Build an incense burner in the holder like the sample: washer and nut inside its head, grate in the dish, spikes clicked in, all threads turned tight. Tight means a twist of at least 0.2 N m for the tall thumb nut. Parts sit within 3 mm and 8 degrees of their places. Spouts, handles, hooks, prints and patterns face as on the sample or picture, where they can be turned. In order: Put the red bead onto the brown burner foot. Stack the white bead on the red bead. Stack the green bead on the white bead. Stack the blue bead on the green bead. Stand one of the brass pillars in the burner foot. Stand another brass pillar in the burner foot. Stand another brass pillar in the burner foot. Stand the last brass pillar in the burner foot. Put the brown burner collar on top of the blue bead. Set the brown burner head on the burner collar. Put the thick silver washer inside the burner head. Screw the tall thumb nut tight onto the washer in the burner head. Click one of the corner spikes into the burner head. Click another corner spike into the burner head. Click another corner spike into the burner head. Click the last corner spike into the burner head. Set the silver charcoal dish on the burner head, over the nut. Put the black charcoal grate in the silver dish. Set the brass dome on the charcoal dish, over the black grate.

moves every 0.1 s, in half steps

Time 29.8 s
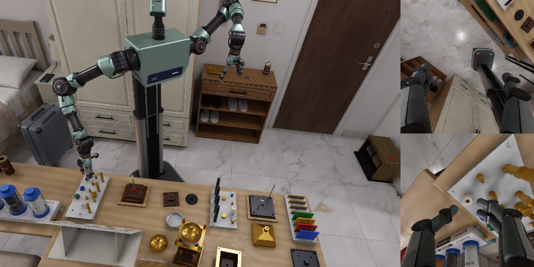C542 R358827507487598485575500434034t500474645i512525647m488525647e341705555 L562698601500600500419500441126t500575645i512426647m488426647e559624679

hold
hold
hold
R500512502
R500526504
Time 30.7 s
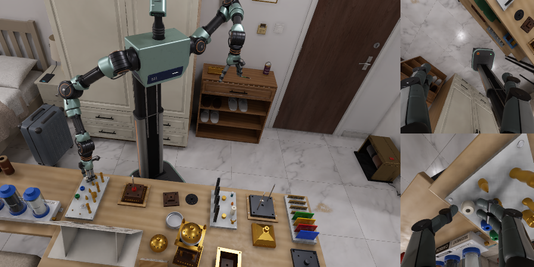C542 R359834508487598485575500434034t500474645i512525647m488525647e345713560 L562698601500600500419500441126t500575645i512426647m488426647e559624679

hold
hold
Rt500505500i500495500m500494500
R500500502
Rt500505500i500495500m500494499
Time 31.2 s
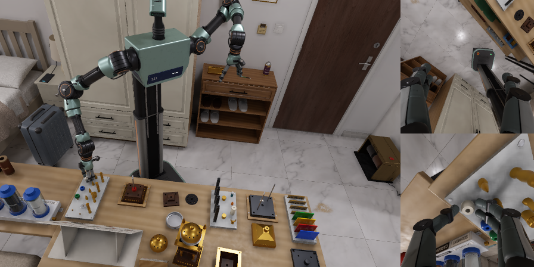C542 R359834508487598485575500434027t500478645i512522647m488521647e345714560 L562698601500600500419500441126t500575645i512426647m488426647e559624679

Rt500505500i500495500m500494499
Rt500505500i500495500m500494500
Rt500501500i500495500m500499500
R498500500t500501500i500499500m500499500
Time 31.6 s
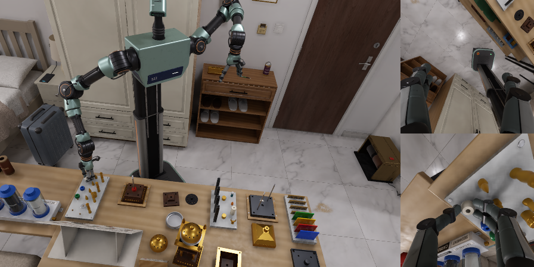C542 R359834508487598485575500434020t500481646i512518647m488518647e345714560 L562698601500600500419500441126t500575645i512426647m488426647e559624679

R498498500t500505498i500498499m500497498
R500484500t500509497i500496498m500494498
R502468500t500508497
R509458493t500506498
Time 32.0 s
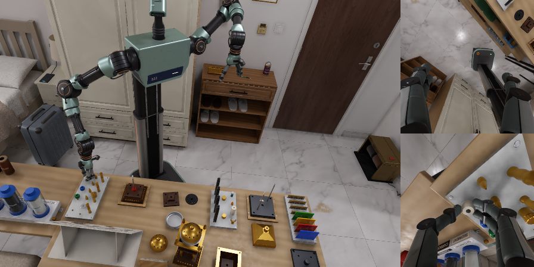C542 R359830507487598485575500434019t500482645i512517646m488517647e343710558 L562698601500600500419500441126t500575645i512426647m488426647e559624679

R519452486
R537442476
R557434467
R570428464
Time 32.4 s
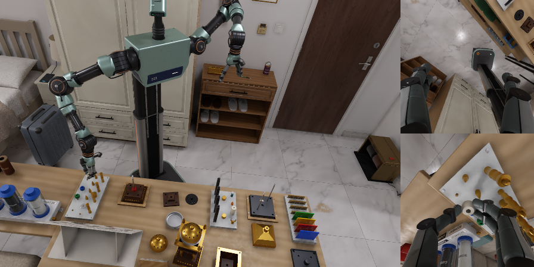C542 R367819502487598485575500434019t500482645i512517646m488517647e340699547 L562698601500600500419500441126t500575645i512426647m488426647e559624679

R577428465
R583430468
R584434474
R588436476
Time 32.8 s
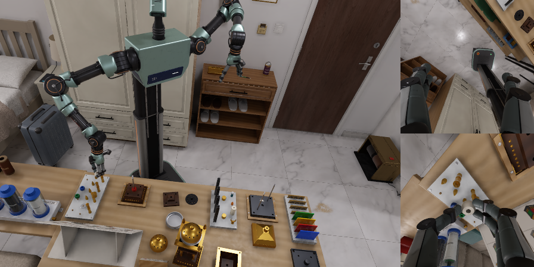C542 R384804495487598485575500434018t500482645i512517646m488517647e343690532 L562698601500600501419500441126t500575645i512426647m488426647e559624679

R588442480
R593448483
R595454485
R599462487t500507498i500495499m500494498
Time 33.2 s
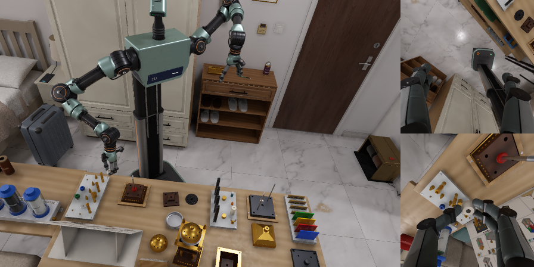C542 R404793491487598485575500434018t500482645i512517646m488517647e348709540 L562698601500600501419500441126t500575645i512426647m488426647e559624679

R599470487500500500500t500508497i500494498m500493497
R599478487
R595486489m500493498
R576494493
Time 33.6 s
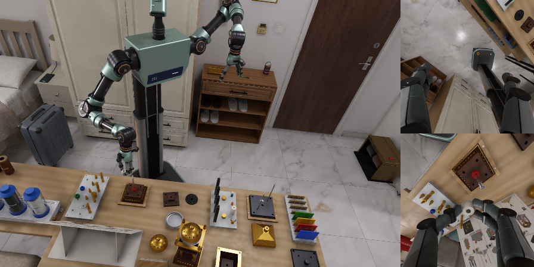C542 R425788488488598486575500434018t500482645i512517646m488517646e374739549 L562698601500600501419500441126t500575645i512426647m488426647e559624679

R548502499
R522504501
hold
R496500500
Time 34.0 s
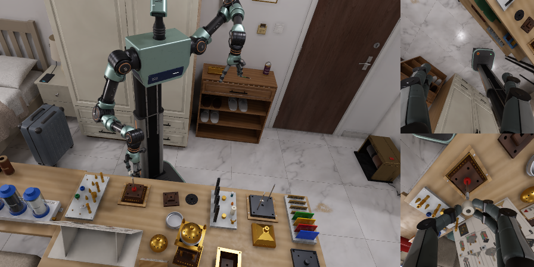C542 R432788487487598486575500434018t500482645i512517646m488517646e385744552 L563698601500600500419500441126t500575645i512426647m488426647e559624679

hold
hold
hold
R503504508
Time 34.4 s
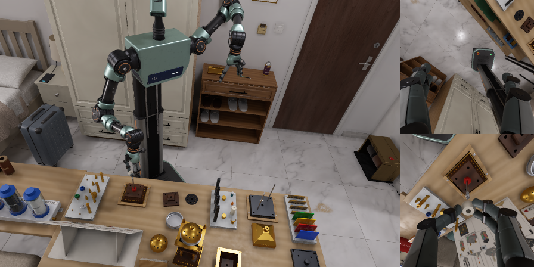C542 R432788487487598486575500434018t500482645i512517646m488517646e385744551 L563698601500600501419500441126t500575645i512426647m488426647e559624679

R505508511
R503512510
R500514504
R498516502
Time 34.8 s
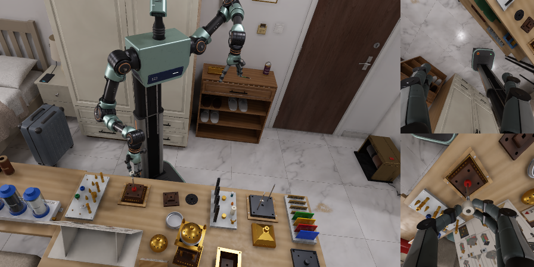C542 R433791488487598486575500434018t500482645i512517646m488517646e387746554 L563698601500600500419500441126t500575645i512426647m488426647e559624679

R498518500
R498528500498500502500
R500538502494500505500
R500554504491502507500
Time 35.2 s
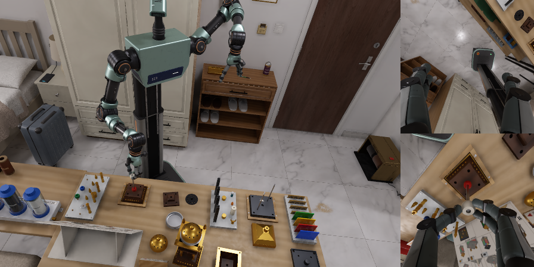C542 R433797488486598484575500434018t500482645i512517646m488517646e390747557 L562698601500600501419500441126t500575645i512426647m488426647e559624679

R501568506487502510500
R501576506487500512500
R500572504487500510500
R500560502493500505500
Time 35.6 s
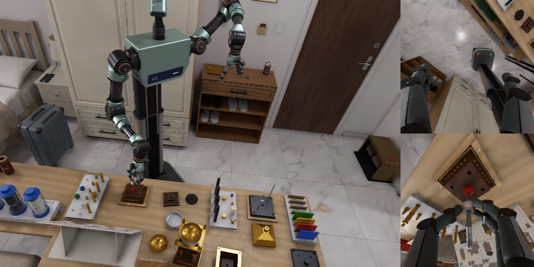C542 R433813489478595476575500434018t500482645i512517646m488518647e398750566 L563698601500600500419500441126t500575645i512426647m488426647e559624679

R498548502496500502500
R498536500
R498524500t500505499i500497499m500494498
hold
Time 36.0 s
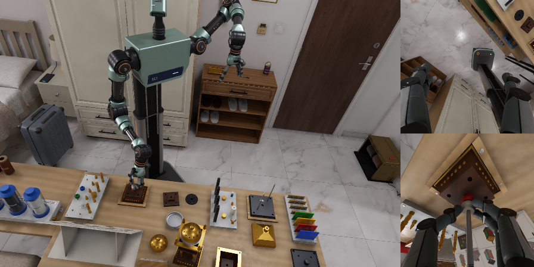C542 R434821489477594474575500433018t500482645i512517646m488517647e401750567 L563698601500600500419500441126t500575645i512426647m488426647e559624679

R498502502
Rt500506498
hold
Rt500505498m500495498
R498498500t500501500i500499500m500498500
Rt500499500i500501500m500501500
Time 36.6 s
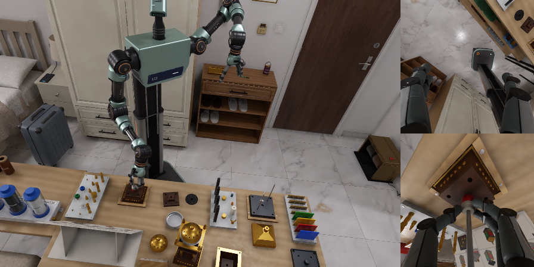C542 R434821489477594474575500433019t500481646i512517646m488518647e401750567 L563698601500600500419500441126t500575645i512426647m488426647e559624679

Rt500498500i500502500m500502500
Rt500497500i500504500m500504500
Rt500496500i500505500m500504500
Rt500494500i500507501m500506500
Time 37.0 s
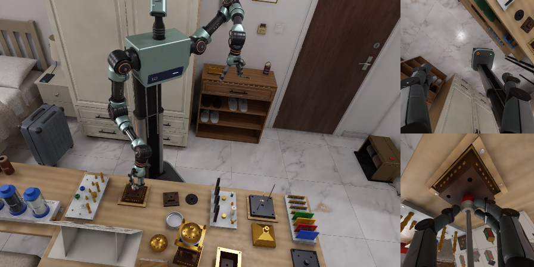C542 R434821489477594474575500434027t500477646i512521646m488522647e401750567 L563698601500600500419500441126t500575645i512426647m488426647e559624679

Ri500504501m500504500
hold
R498492502i500501500
R501478506502496500500
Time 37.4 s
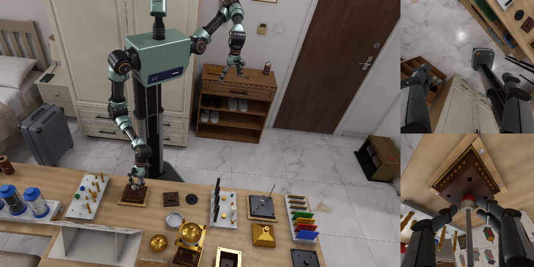C542 R434820489477594474575500434034t500474646i512524647m488525647e401750567 L563698601500600500419500441126t500575645i512426647m488426647e559624679

R500472500502490500500
R497472490502484500500
R485470472504478500500
R470460449504472500500
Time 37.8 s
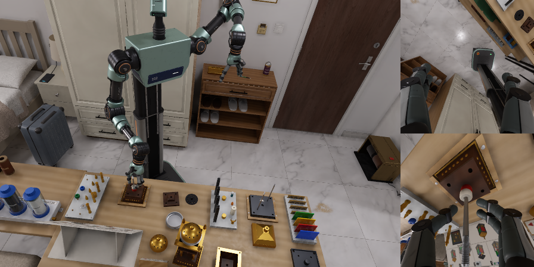C542 R432814485481595474583501445034t500474646i512525647m488525647e397749564 L563698601500600500419500441126t500575645i512426647m488426647e559624679

R454456433504470498500
R437458425504470498500
R421464426504470500500
R412472434504472500500
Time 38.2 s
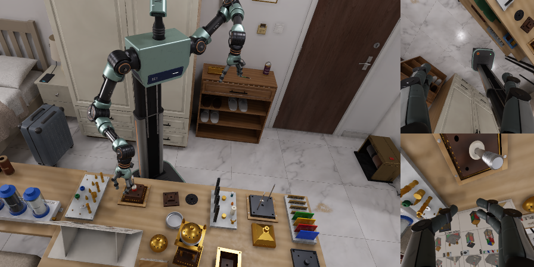C542 R418806469488595473594502465034t500474646i512525647m488525647e379742549 L562698601500600500419500441126t500575645i512426647m488426647e559624679

R403480445504472500500
R398490455504474500500
R391498464504474500500
R391504476504472498500
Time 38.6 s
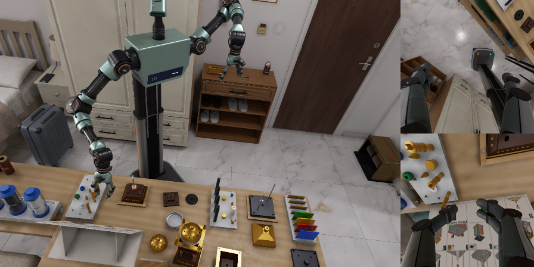C542 R396804460493596474599503484034t500474646i512525647m488525647e360724538 L562698601500600500419500441126t500575645i512426647m488426647e559624679

R388510491504472498500
R390516503504472500500
R393520516504472500500
R395526530504470500500
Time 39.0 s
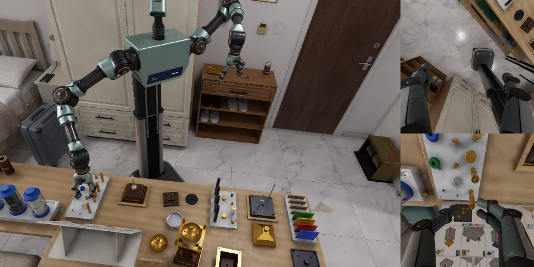C542 R373809461499597476600502506034t500474646i512525647m488525647e349707534 L562698601500600501419500441126t500575645i512426647m488426647e559624679

R404532545504468500500
R414538556504464500500
R430546558504464500500
R454554552504464500500
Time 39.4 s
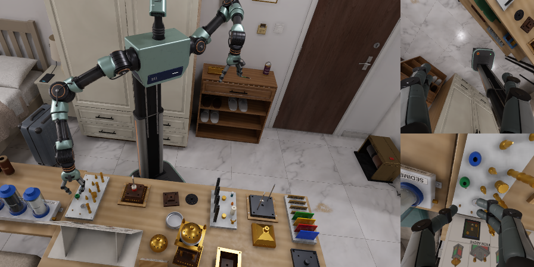C542 R356818472506598480595501531034t500474646i512525647m488525647e345702538 L562698601500600500419500441126t500575645i512426647m488426647e559624679

R476554539504470500500
R490544521504478500500
R499528510502486502500
R502512504
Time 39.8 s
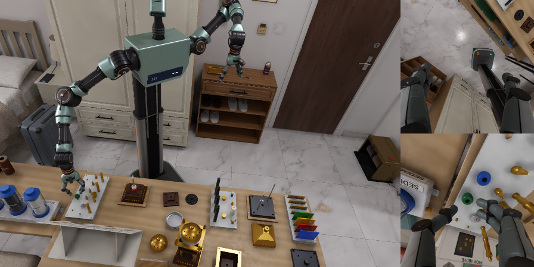C542 R354826476508598483590500544034t500474646i512525647m488525647e348712542 L562698601500600501419500441126t500575645i512426647m488426647e559624679

R500502502
hold
hold
R498512502
R496526502
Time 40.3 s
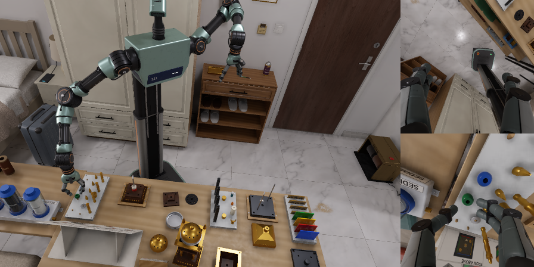C542 R354828476508598483590500544034t500474646i512525647m488525647e350714543 L562698601500600500419500441126t500575645i512426647m488426647e559624679

R498532500
R500528500
R500516502
hold
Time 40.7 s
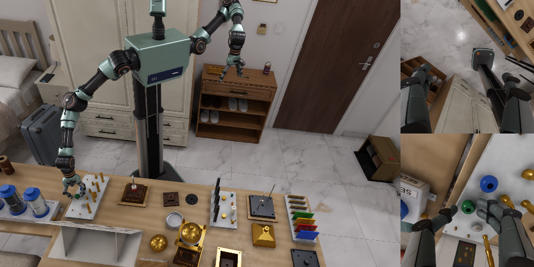C542 R354833476508598483590500544034t500474646i512525647m488525647e354721543 L562698601500600501419500441126t500575645i512426647m488426647e559624679

R498498502500500500500
R500498502
Rt500505500i500496500m500495500
R500500502i500495500m500494500
Rt500505500i500495500m500494500
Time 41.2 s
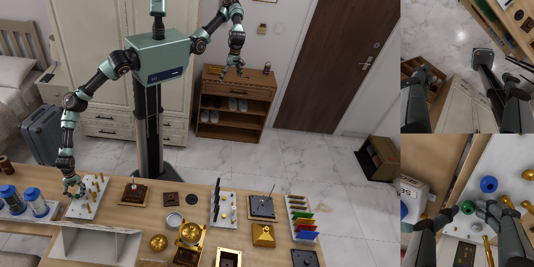C542 R354834476508598483590500544028t500477646i512522647m488522647e355721543 L562698601500600500419500441126t500575645i512426647m488426647e559624679

Rt500505500i500495500m500494500
Rt500505500i500495500m500494500
Rt500505500i500495500m500494500
Rt500500499i500495500m500499499
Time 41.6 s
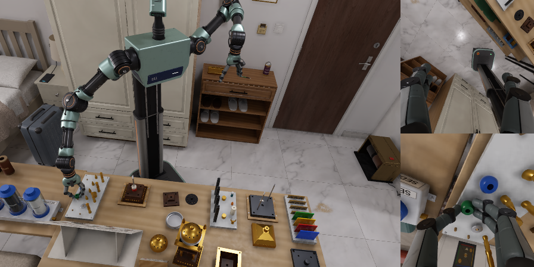C542 R354834476508598483590500544020t500481646i512517647m488518648e355721543 L562698601500600501419500441126t500575645i512426647m488426647e559624679

Rt500500499i500495500
Rt500505498i500498499m500494498
R500486500t500510497i500498498m500492498
R500468500i500497498
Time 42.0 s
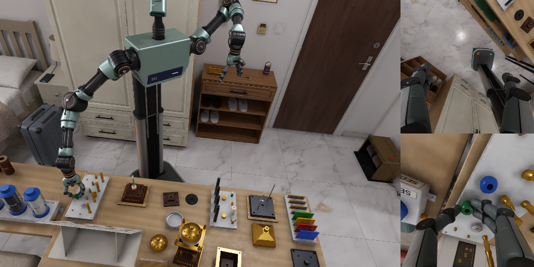C542 R354833476508598483590500544018t500481646i512515647m488517647e354720543 L562698601500600501419500441126t500575645i512426647m488426647e559624679

R507450495
R521438490t500508498m500492498
R540430477i500495499
R557426469
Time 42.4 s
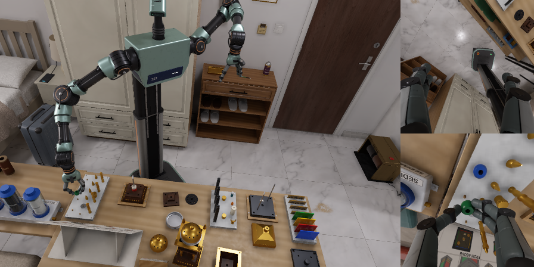C542 R358821473508598483590500544018t500482646i512515646m488517648e347708540 L562698601500600500419500441126t500575645i512426647m488426647e559624679

R571428468m500491497
R579430471i500495498
R583438483t500509497
R585442490
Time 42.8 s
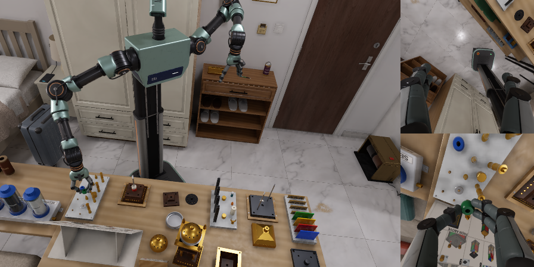C542 R375806467508598483590500544018t500481646i512515646m488517647e345696531 L562698601500600501419500441126t500575645i512426647m488426647e559624679

R593446500
R595450505500502498500
R596454515i500495498
R593462524m500491497
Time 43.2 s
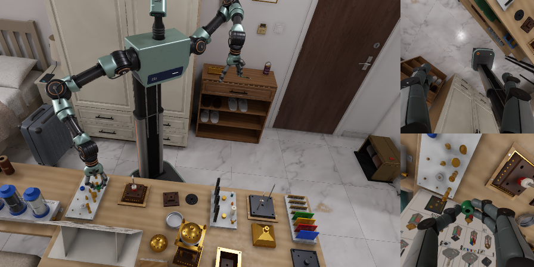C542 R395796468508598483590500543018t500482646i512515646m488517647e347694528 L562698601500600501419500441126t500575645i512426647m488426647e559624679

R594466530t500510496
R595470537
R592474544i500494498
R592478548m500490497
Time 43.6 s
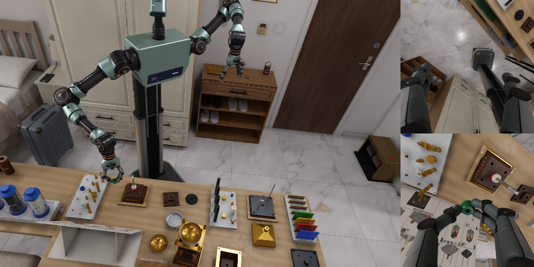C542 R415790475508598483590500543017t500482646i512515646m488517647e351711534 L562698601500600501419500441126t500575645i512426647m488426647e559624679

R584486551
R574492550
R555498540
R535500528
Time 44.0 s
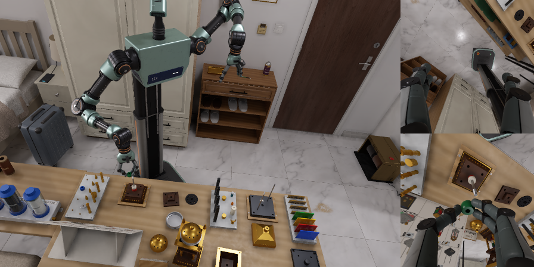C542 R431788484508598483590500543017t500482646i512515646m488517648e364731545 L563698601500600501419500441126t500575645i512426647m488426647e559624679

R516502516
hold
hold
hold
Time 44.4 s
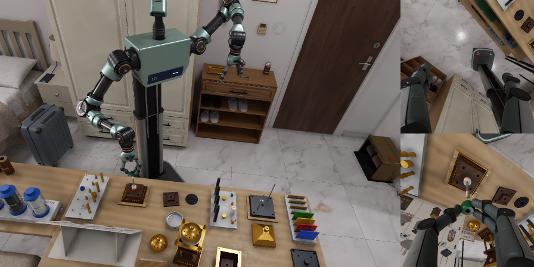C542 R433788486508598483590500543017t500482646i512515646m488517648e368734547 L563698601500600501419500441126t500575645i512426647m488426647e559624679

hold
hold
R499502510
R496508517
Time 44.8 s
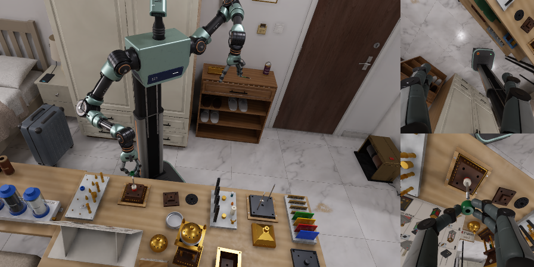C542 R433789487508598483590500543017t500482646i512515646m488517648e367734548 L563698601500600501419500441126t500575645i512426647m488426647e559624679

R495512513
R497512506
R498514502
R500516502
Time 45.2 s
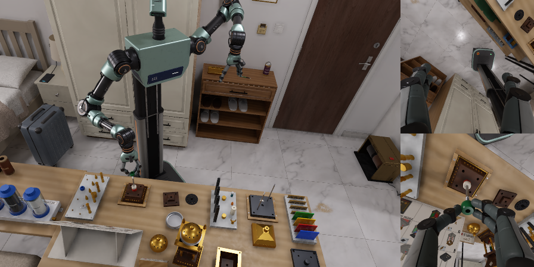C542 R433792488508598483590500543017t500482646i512515646m488517648e368735550 L562698601500600500419500441126t500575645i512426647m488426647e559624679

R498518502
R498522502
R498538502
R498556502
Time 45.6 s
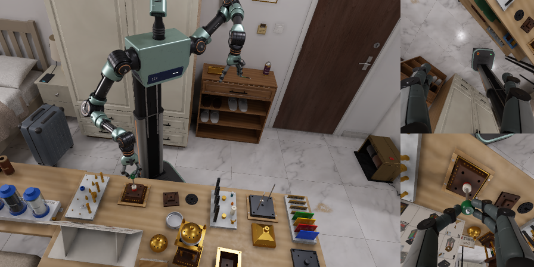C542 R433799488508598483590500543017t500482646i512515646m488517648e371738553 L562698601500600501419500441126t500575645i512426647m488426647e559624679

R498564500
R498568502
R500556502
R500544502
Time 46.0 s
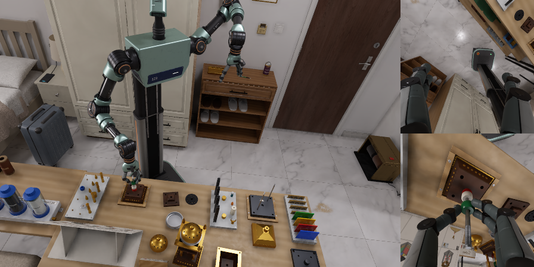C542 R433812488508598483590500543017t500482646i512515646m488517648e377742558 L563698601500600501419500441126t500575645i512426647m488426647e559624679

R498532500
R498522500
R498510502
hold
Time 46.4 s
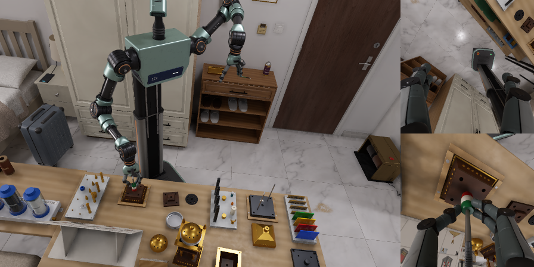C542 R433817488509598483590500543017t500482646i512515646m488517648e380743559 L563698601500600500419500441126t500575645i512426647m488426647e559624679

hold
hold
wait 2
R498500500
hold
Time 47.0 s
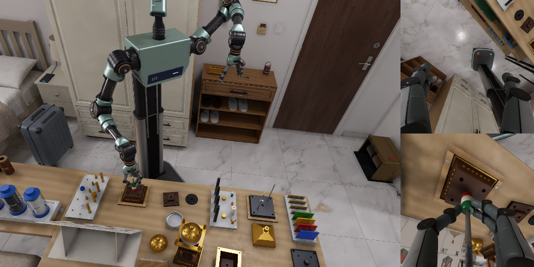C542 R433817488509598483590500543017t500482646i512515646m488517648e379743559 L563698601500600500419500441126t500575645i512426647m488426647e559624679

hold
R496498500t500507498i500495499m500492498
Rt500502499i500498499m500497499
R498498500t500499500i500501500m500501500
Rt500498500i500502500m500502500
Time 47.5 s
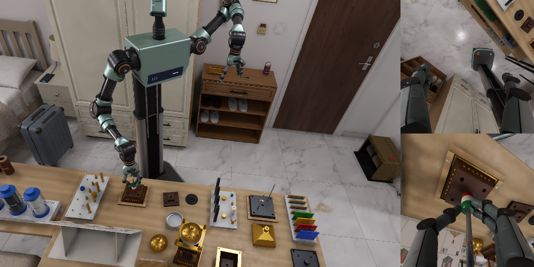C542 R433816488508598483590500543019t500481646i512516647m488518648e379743559 L563698601500600500419500441126t500575645i512426647m488426647e559624679

Rt500497500i500503500m500503500
Rt500496500i500504500m500504500
Rt500494500i500507500m500507499
Rm500505499
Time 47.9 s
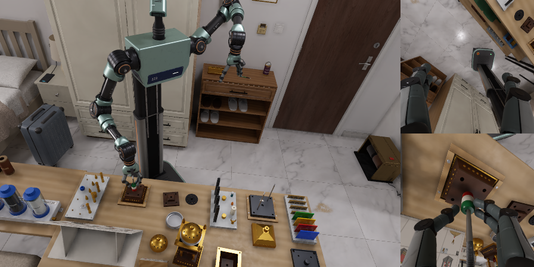C542 R433816488508598483590500543028t500476646i512520647m488522648e379743559 L562698601500600500419500441126t500575645i512426647m488426647e559624679

Ri500505500
R498496502
R499482506i500501500
R495468511500498500500
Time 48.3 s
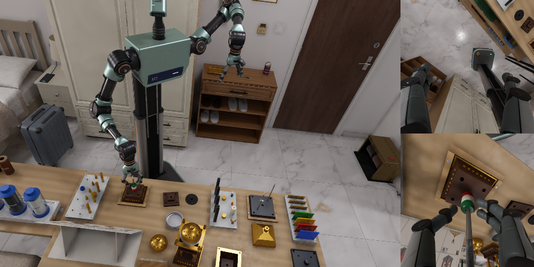C542 R433815488508598483590500543035t500473646i512525647m488525647e378743559 L563698601500600501419500441126t500575645i512426647m488426647e559624679

R487466524500496500500
R474470537500494500500
R446474540500492500500
R421478535500492500500
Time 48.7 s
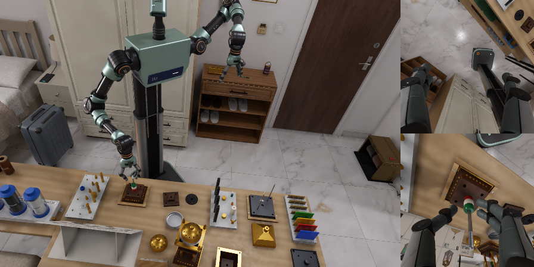C542 R427808495509598483588500547035t500473646i512525647m488525647e367736560 L563698601500600500419500441126t500575645i512426647m488426647e559624679

R404486521500494500500
R392492510500496500500
R391500498500496500500
R390506492502496500500
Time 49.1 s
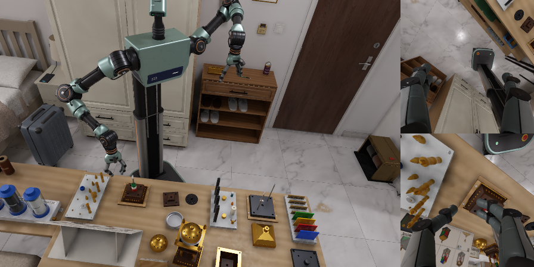C542 R405807498509598483586500550035t500473646i512525647m488525647e345709548 L562698601500600500419500441126t500575645i512426647m488426647e559624679

R394510488500496500500
R398516485500496500500
R400522485500496500500
R404526485
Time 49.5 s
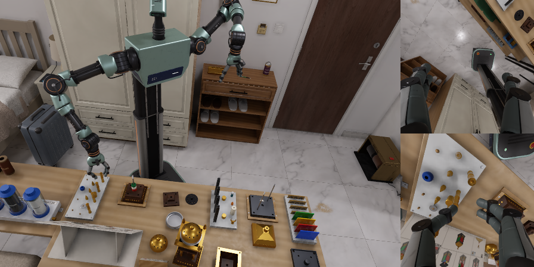C542 R383811495510598484585500553035t500473646i512525647m488525647e342688532 L562698601500600501419500441126t500575645i512426647m488426647e559624679

R410530484500498500500
R409536482500496500500
R418542483498496500500
R426548486
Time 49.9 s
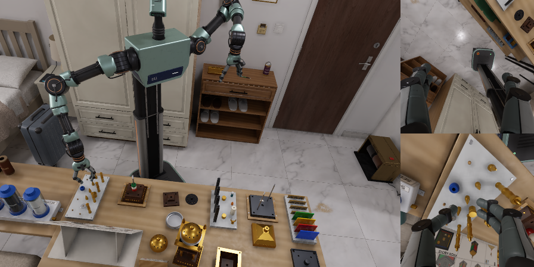C542 R364819491510598484584500554035t500473646i512525647m488525647e341695540 L562698601500600500419500441126t500575645i512426647m488426647e559624679

R453544493500498500500
R475534497500496500500
R492518499
hold
